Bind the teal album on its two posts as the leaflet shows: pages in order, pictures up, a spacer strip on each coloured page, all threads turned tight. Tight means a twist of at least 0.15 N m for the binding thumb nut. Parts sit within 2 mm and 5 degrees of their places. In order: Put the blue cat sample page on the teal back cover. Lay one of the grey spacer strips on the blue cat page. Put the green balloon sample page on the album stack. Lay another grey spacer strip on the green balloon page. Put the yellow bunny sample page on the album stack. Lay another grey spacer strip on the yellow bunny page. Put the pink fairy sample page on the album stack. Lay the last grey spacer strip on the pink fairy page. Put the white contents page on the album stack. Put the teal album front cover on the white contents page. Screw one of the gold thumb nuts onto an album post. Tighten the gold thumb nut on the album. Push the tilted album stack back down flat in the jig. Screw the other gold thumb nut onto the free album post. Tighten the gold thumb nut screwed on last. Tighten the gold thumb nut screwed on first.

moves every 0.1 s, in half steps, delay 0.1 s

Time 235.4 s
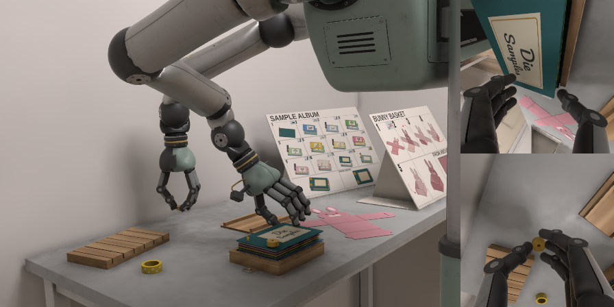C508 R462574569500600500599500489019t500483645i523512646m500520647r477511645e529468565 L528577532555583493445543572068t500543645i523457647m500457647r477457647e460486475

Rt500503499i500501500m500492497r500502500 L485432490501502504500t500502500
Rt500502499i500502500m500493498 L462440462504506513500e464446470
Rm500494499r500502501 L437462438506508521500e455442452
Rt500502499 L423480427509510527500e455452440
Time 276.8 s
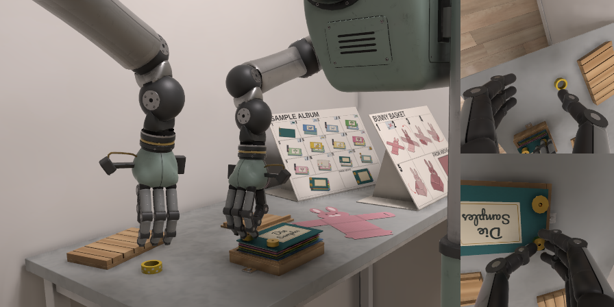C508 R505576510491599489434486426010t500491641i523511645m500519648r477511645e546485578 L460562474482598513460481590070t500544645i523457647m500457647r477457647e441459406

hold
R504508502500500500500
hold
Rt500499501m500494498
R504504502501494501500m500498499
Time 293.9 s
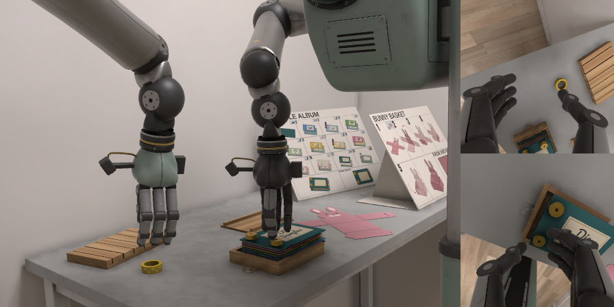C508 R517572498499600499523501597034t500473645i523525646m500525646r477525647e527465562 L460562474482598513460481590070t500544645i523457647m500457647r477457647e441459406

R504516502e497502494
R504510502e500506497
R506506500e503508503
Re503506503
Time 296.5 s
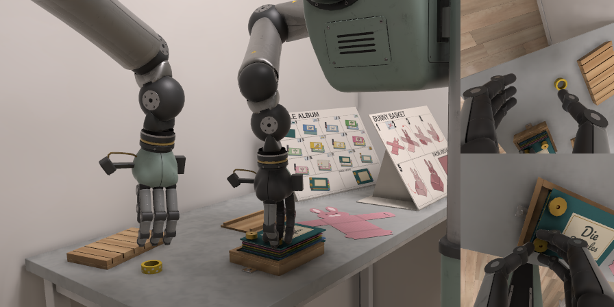C508 R518577498502600507533493594019t500487643i523507643m500523647r477506642e523469555 L460562474482598513460481590070t500544645i523457647m500457647r477457647e441459406

R500498500500544500500t500513495i500501501m500480494r500501501
R499498501500558500500t500513494m500479493
R500500503500562500500t500515493i500499500m500478493r500499500
R501500501500562500500t500516492
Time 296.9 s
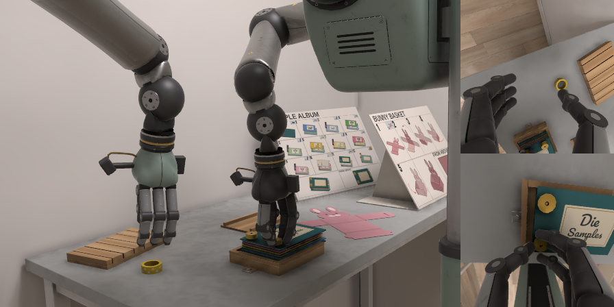C508 R517577498505600506564492576017t500488643i523507643m500523647r477505643e525472557 L460562474482598513460481590070t500544645i523457647m500457647r477457647e441459406

R501498501500562500500t500516492i500498499m500477492r500498499
R501498501500562500500t500517492i500497499m500476492r500497499e503490509
R501500501500562500500
R503500503500546500500
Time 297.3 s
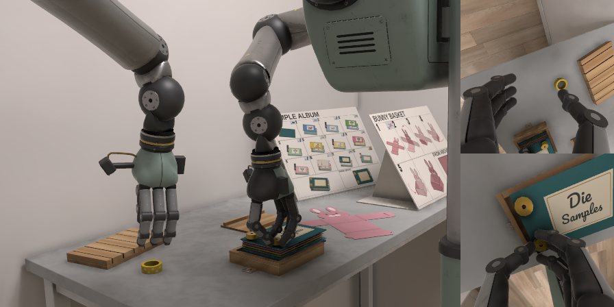C508 R517577498507600503592492539017t500489643i523504642m500523647r477503642e526472559 L460562474482598513460481590070t500544645i523457647m500457647r477457647e441459406

R504498502500522500500m500475491
hold
R504500499499502501500
hold
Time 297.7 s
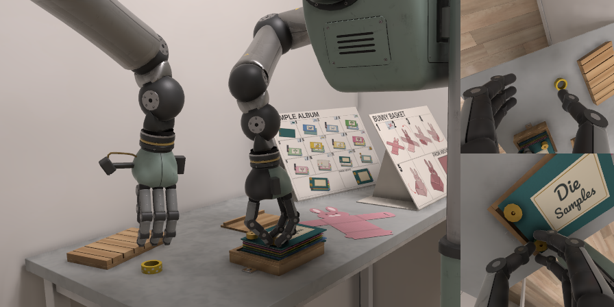C508 R517577499507600502597492524017t500489643i523503642m500524647r477502642e527473560 L460562474482598513460481590070t500544645i523457647m500457647r477457647e441459406

hold
R503500500500516500500
R503500500500532500500e505502509
R503500503500536500500
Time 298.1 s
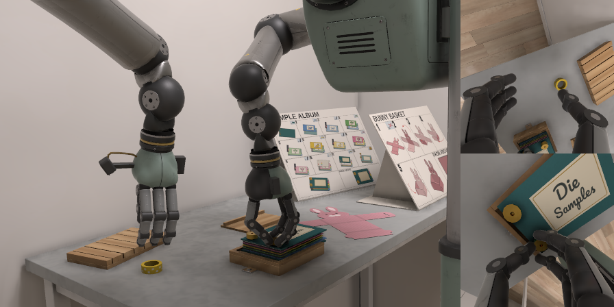C508 R517577499507600501598493519017t500489643i523503642m500524647r477501642e527474560 L460562474482598513460481590070t500544645i523457647m500457647r477457647e441459406

R503500503500536500500t500516493m500474490
R501500504500534500500i500499500m500473490
R503500503500528500500
R504500502500516500500m500472489r500499500
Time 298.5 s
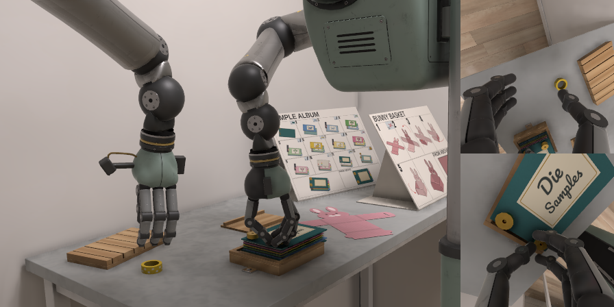C508 R516577499508600499599492493016t500490643i523502641m500523647r477501642e529475562 L460562474482598513460481590070t500544645i523457647m500457647r477457647e441459406

R504500502
hold
hold
R501500499500496500500
R500500497500492500500
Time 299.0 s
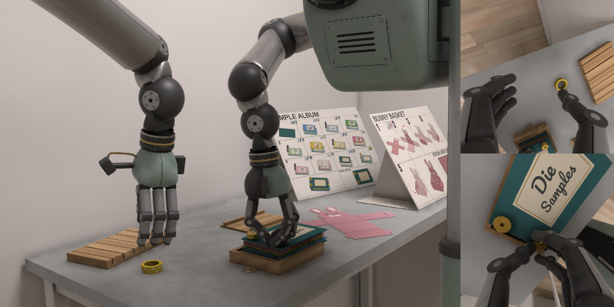C508 R516577499508600499599492486015t500490643i523501641m500522647r477501642e529475563 L460562474482598513460481590070t500544645i523457647m500457647r477457647e441459406

R497500494
R495500491
R495500488499498501500
R495500488
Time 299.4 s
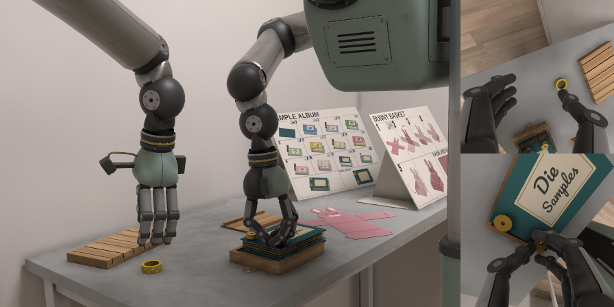C508 R516577498508600499599492489015t500490643i523501641m500523647r477501642e528475561 L460562474482598513460481590070t500544645i523457647m500457647r477457647e441459406

R495500491
R496500493
hold
Rm500471488
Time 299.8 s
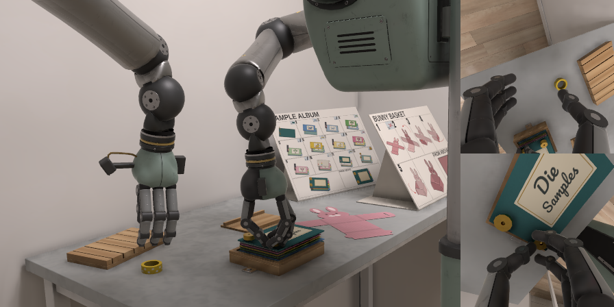C508 R514577497508600499599492490015t500490643i523501641m500523647r477501642e527475560 L460562474482598513460481590070t500544645i523457647m500457647r477457647e441459406

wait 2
Rt500508497m500485496
R500500497500500503500t500501500i500500501m500499500
Rt500499500i500501500m500501500r500501500
R503500497500500503500i500501500
R503500497500498506500t500499500i500502500m500500499r500502500
